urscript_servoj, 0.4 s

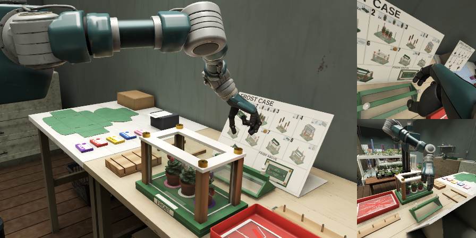R joints 96 29 -124 75 -117 62 -81, 689 -204 199, -1 -1 -100, 78 -62 0, 42, tips 15 19 124, 24 75 125, 6 75 125, -10 41 66, -21 39 59. Torso joints 860. Base. Camera -139 -849 565, 61 73 -30, 77 -64 1
servoj([1.6822, 0.5054, -2.1718, 1.3013, -2.0449, 1.0736, -1.4078])
rq_move(145)
set_thumb([0.015, 0.019, 0.124])
set_index([0.024, 0.075, 0.125])
set_middle([0.006, 0.075, 0.125])
set_ring([-0.010, 0.041, 0.066])
set_little([-0.021, 0.039, 0.059])
set_torso([0.860])
set_base([0.000, 0.000, 0.0000])

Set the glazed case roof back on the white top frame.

servoj([1.5056, 0.5999, -2.1489, 1.2231, -2.1469, 0.5451, -1.9573])
rq_move(144)
set_middle([0.006, 0.074, 0.125])
set_little([-0.021, 0.039, 0.060])
set_base([0.000, 0.000, 0.0001])
